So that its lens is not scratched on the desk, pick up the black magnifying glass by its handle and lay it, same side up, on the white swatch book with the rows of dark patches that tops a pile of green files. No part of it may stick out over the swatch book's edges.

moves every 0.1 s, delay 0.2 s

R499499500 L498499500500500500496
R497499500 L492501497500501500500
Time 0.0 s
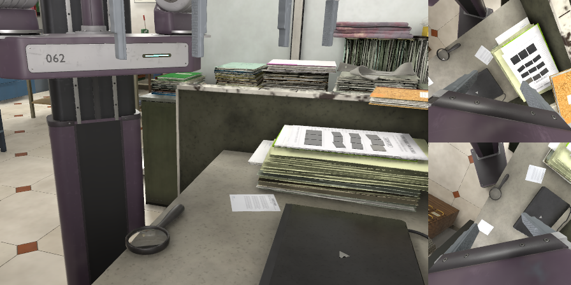C516 R480509400500600500589500545110e431418432 L551508468500600500589500545110e500408489

R494500498 L483505493501503500491
R489500495 L470510488502506501500
R484499492 L459515483502510501492
R480499490 L453519480503513501500
R478499489 L451521480503514502491
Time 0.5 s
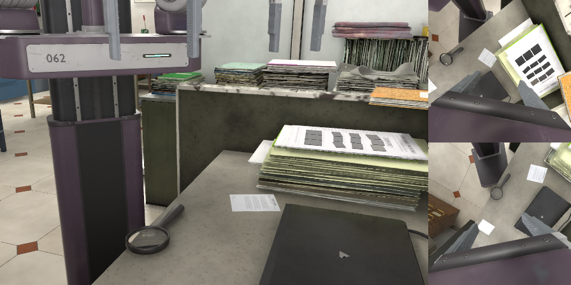C516 R478509398500600500590500545110e429417432 L543511464499600502592500539089e497407488

R477500489 L452523481503514502500
R477499489 L454524481503514502492
R478499489 L455526481504515502500
R478499489 L455527481504515502491
R478500489 L455529482503515501500
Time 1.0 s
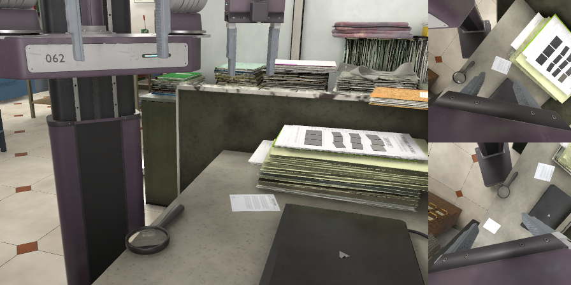C516 R466509393500600500589500545110e423415431 L518524455500599510599499514072e492408482

R480500490 L457531482503515501497
R484499492 L459533483503514501500
R489499495 L461535483503514501500
R494499498 L463538484503514501500
L466541486503515501500
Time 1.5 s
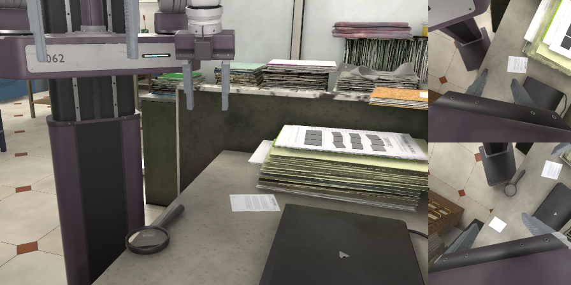C516 R456509388500600500589500545110e418413431 L496540446504598518599498487060e489414462

L473540489502513501500
L480536492502509501500
L487528495501506501500
L492521497500504501500
L496513499
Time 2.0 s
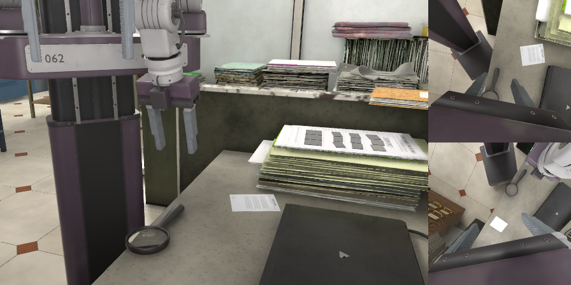C516 R455509387500600500590500545110e418413430 L481560440509597523594500466060e477431441

hold
L499500500499500500500
hold
hold
hold
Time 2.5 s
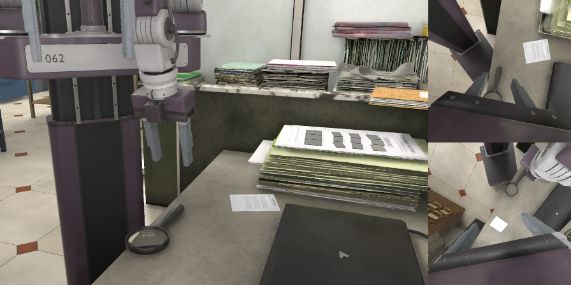C516 R456509387500600500590500545110e418413430 L480565439509597523593500463060e475437437

hold
hold
R499499502 L500499502
hold
R500499502
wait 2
L501510504
L502521507
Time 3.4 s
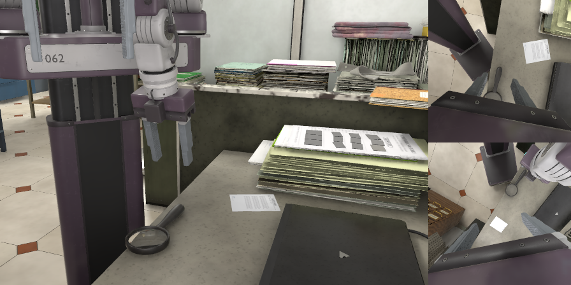C516 R455509388500600500589500545110e418413431 L480565439509597522593500463060e475437437

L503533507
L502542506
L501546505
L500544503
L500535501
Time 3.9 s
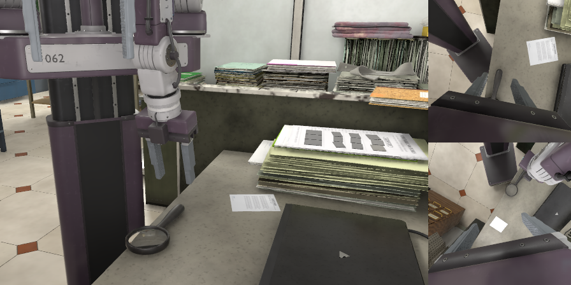C516 R455509388500600500590500545110e418413431 L481578442509597523593500463060e475449431

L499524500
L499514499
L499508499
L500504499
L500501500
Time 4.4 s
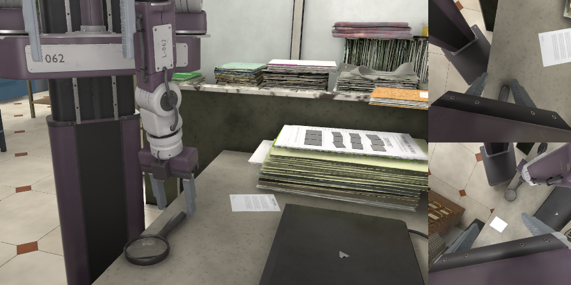C516 R455509388500600500590500545110e418413431 L481596443509597523593500463060e475466426

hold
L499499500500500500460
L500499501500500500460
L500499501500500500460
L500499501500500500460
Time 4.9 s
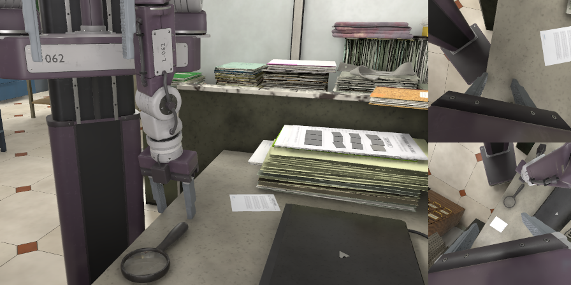C516 R455509388500600500590500545110e418413431 L481597442509597523593500463060e475467426

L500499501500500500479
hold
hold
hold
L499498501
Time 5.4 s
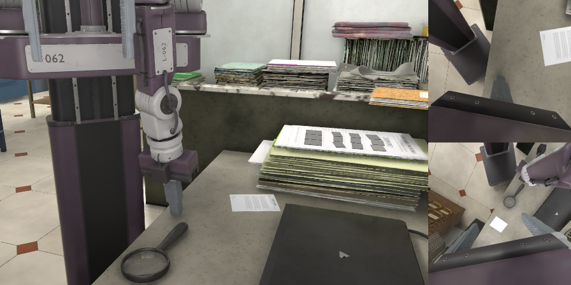C516 R455509387500600500590500545110e418413431 L481597442509597523593500463000e475467426

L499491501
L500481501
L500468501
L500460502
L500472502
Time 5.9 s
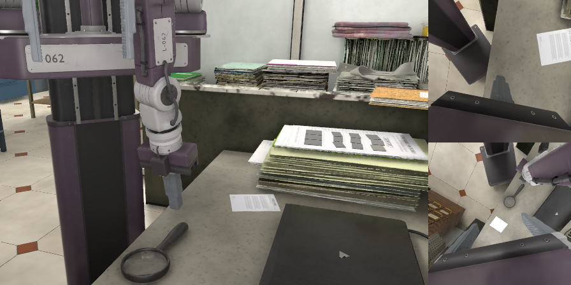C516 R455509387500600500590500545110e418413431 L481591442509597523593500463000e475463426

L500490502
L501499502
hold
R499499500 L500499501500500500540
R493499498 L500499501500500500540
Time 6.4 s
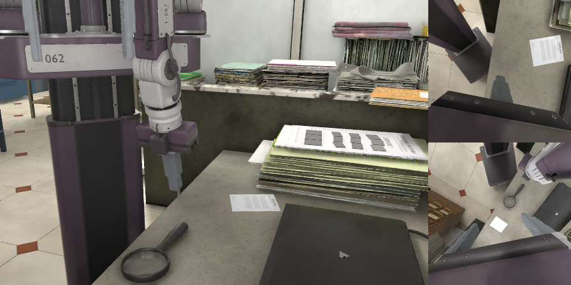C516 R455509388500600500590500545110e418413431 L481582442509597523593500463000e475452429

R487499495 L500500499500500500540
R482499492 L502501491500501500540
R479499490 L504502481500501500520
R480500491 L506505470500502500500
R485500493 L507509463
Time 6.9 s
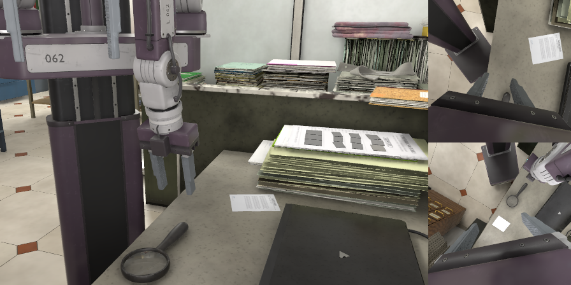C516 R450509385500600500589500545110e416412430 L482582440509597523593500462060e475452429

R492499497 L507518465499502500500
R497499500 L506525472499502499500
L504525484
L501521494
L500514500
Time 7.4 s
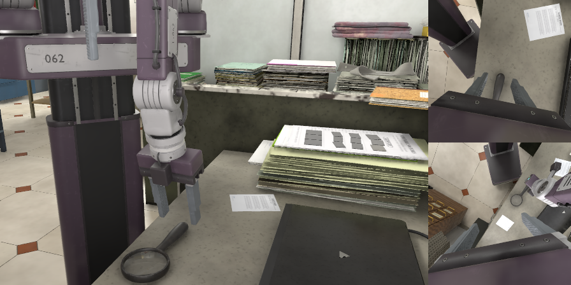C516 R444509382500600500589500545110e413412430 L484591423510597523591500460060e478462426

L500508501
L500504501
hold
hold
L500499501500500500460
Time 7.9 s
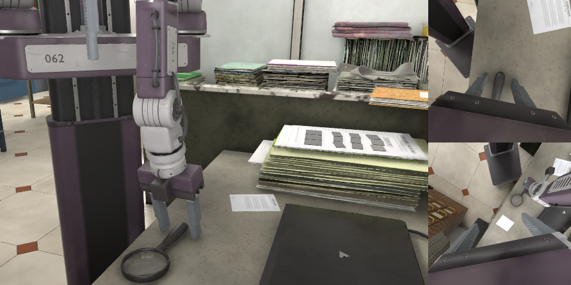C516 R444509382500600500590500545110e413412430 L485597422510597522591500459060e478470425

L500499501500500500460
L500499501500500500460
L500499501500500500461
hold
hold
L500498501
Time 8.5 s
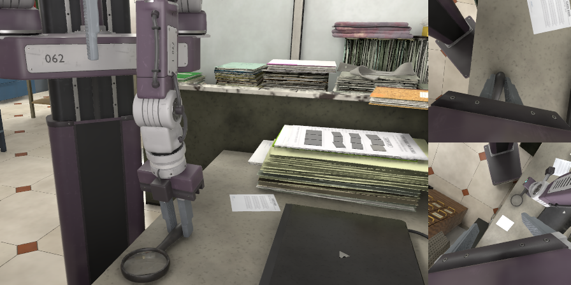C516 R444509382500600500590500545110e413412430 L485597422510597522591500459024e478469425

L500491501
L499481500
L499467501
L500459501
L500470501
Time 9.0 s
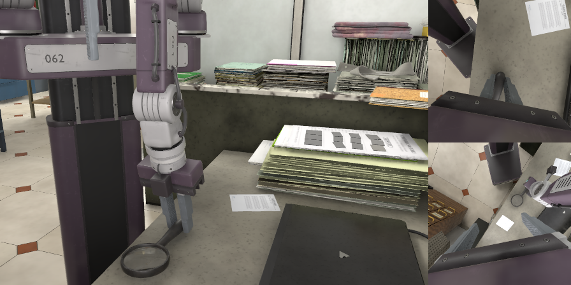C516 R444509382500600500590500545110e413412430 L485593422510597522591500459024e478466426

hold
hold
hold
L500499501499500501500
hold
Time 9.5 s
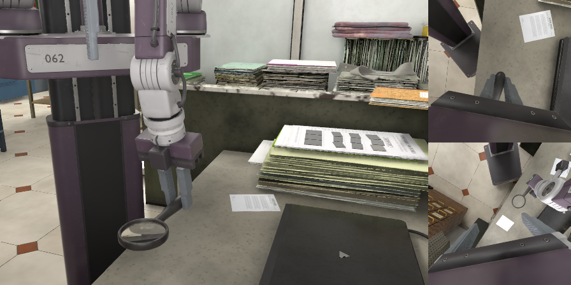C516 R444509382500600500590500545110e413412430 L485582422510597523591500459024e478456428

L503495504499499500500
L509488510499496500500
L518480517500491500500
L526474525500485500500
L532472531500481500500
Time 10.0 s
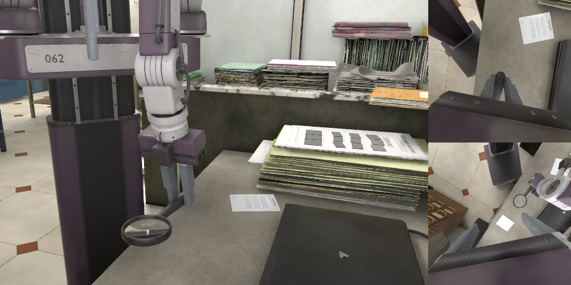C516 R444509382500600500590500545110e413412430 L486579424509597522592500462024e480453429

L535473534501478500500
L536476536501476500500
L536479536501476499500
L536482536501476499500
L537483536501476499500
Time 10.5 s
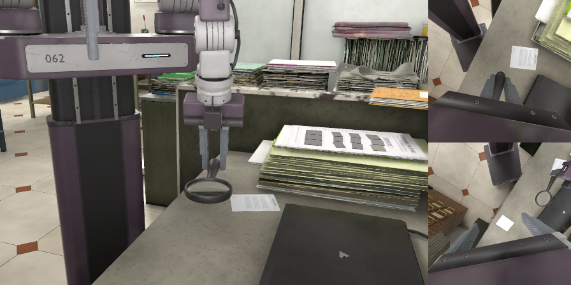C516 R444509382500600500590500545110e413412430 L503566439500597523600501496024e498438439

L538485536501476499500
L538487536501476499500
L538489536501476499500
L539490537501476499500
L540492537501476499500
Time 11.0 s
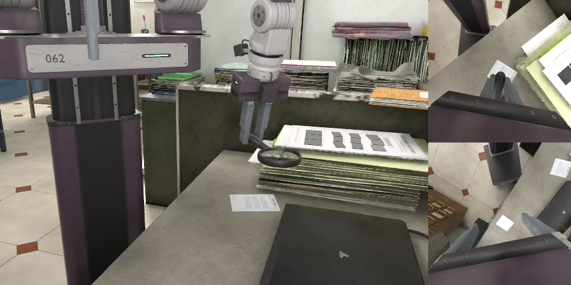C516 R444509382500600500589500545110e413412430 L524558457489597521592501540024e518431456

L540493536501476499500
L539495536501477499500
L539496536501477499500
L540498536501476499500
L540500537501477499500
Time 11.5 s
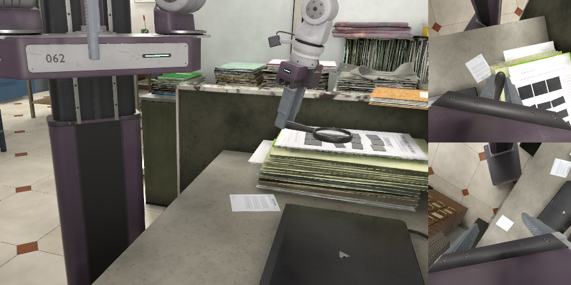C516 R445509382500600500590500545110e413412429 L545554475481597515565501576024e532431476

L537502534501480499500
L532504529501485498500
L524504522501490498500
L517503515501494499500
L510501509500497499500
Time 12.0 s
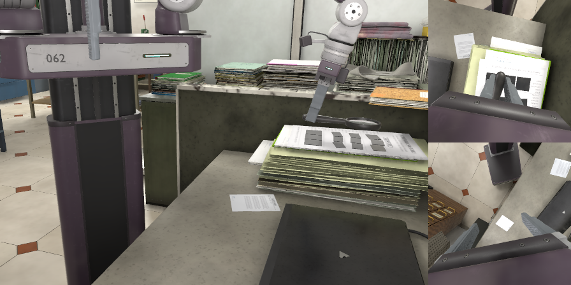C516 R445509382500600500590500545110e413412429 L565555492476597507532501595024e541439491

L504500504500499499500
hold
hold
hold
hold
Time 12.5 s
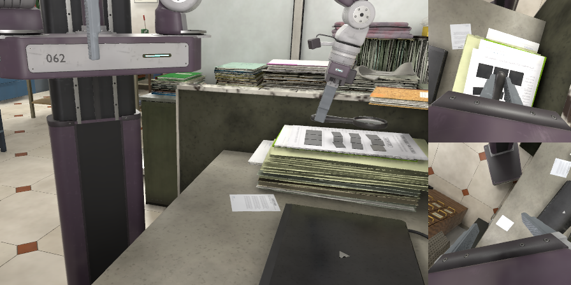C516 R445509382500600500590500545110e413412429 L571556497476597506527500596024e544443494

L499499500500500499500
L498499500
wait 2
L499498500
hold
L499505500
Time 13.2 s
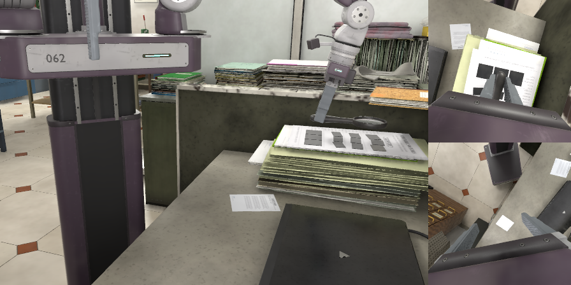C516 R445509382500600500590500545110e413412429 L570556497477597507527500596024e543443494

L500516500
L500522501
L500521501
L500515500
L499508500
L499503500
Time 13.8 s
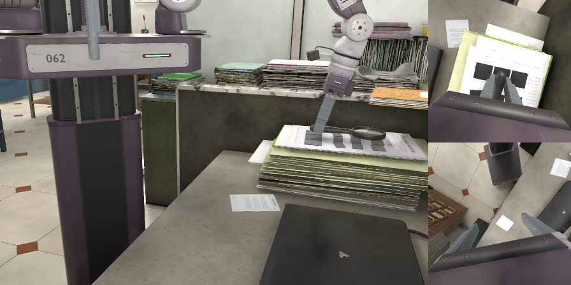C516 R445509382500600500590500545110e413412429 L571565497476597507527500596024e546449494

hold
hold
hold
L499499501500500500516
hold
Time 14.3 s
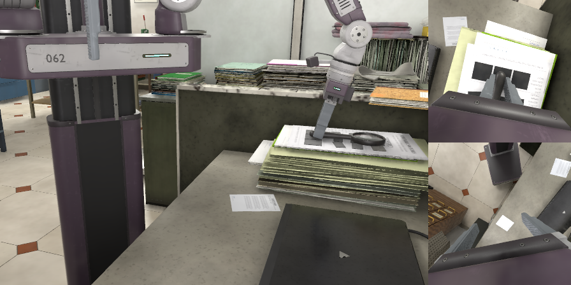C516 R445509382500600500590500545110e413412429 L571567497477597507527500596024e547451494

L499499500
hold
L499494500500500500510
L498485500
L498472500500500500510
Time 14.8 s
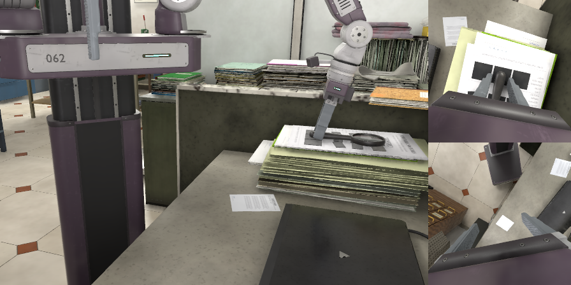C516 R445509382500600500590500545110e413412429 L571567497477597507527500596050e547451494

L499459500
L499456501
L498460501
L498472500
L499487500
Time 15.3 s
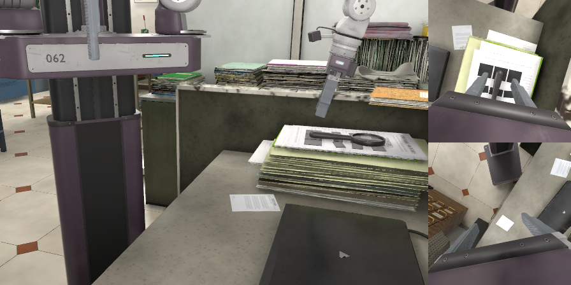C516 R444509382500600500590500545110e413412429 L571550497477597507527500596060e542440494

hold
hold
hold
hold
hold
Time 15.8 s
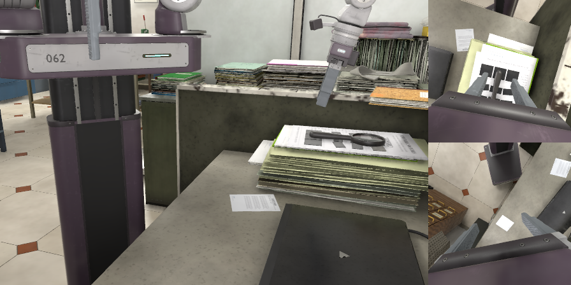C516 R445509382500600500589500545110e413412429 L571545497476597507527500596060e539436494

hold
hold
hold
hold
hold
hold
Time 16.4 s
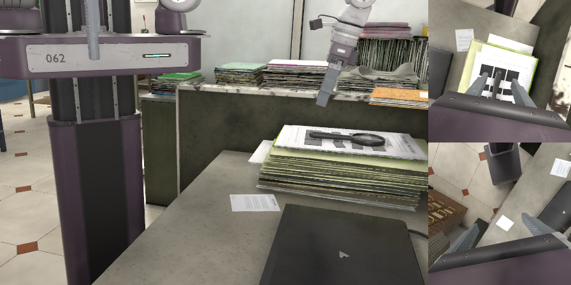C516 R445509382500600500590500545110e413412429 L571545497476597507527500596060e539436494

hold
hold
hold
hold
hold
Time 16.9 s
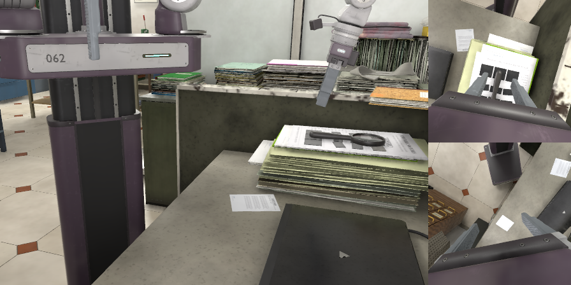C516 R445509382500600500590500545110e413412429 L571545497476597507527500596060e539436494

done
